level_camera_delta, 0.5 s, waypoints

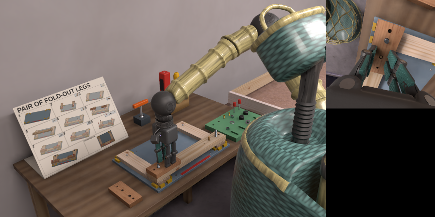R -29 772 1088, -1 100 1, -69 -1 72, 30. Camera 862, -2 46 89, 100 5 0

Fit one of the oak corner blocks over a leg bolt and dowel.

R495479497500511500499
